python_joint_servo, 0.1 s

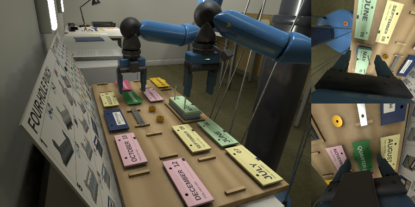R joints -9 6 92 0 -98 -80, 470 -151 68, 0 1 -100, 100 0 0, 79. L joints -32 -12 122 0 -109 -57, 310 69 125, 0 0 -100, 100 0 0, 71. Torso joints 710. Base. Camera 667 635 372, -32 -85 -41, -94 34 3
right.servo_j([-0.161, 0.108, 1.607, 0.007, -1.719, -1.405])
right.gripper.move(0.079)
left.servo_j([-0.564, -0.213, 2.124, 0.003, -1.907, -1.002])
left.gripper.move(0.071)
torso.move(0.710)
base.move(0.000, 0.000, 0.000)

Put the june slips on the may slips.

right.servo_j([-0.160, 0.108, 1.606, 0.007, -1.718, -1.406])
left.servo_j([-0.415, -0.304, 2.131, -0.002, -1.828, -1.157])
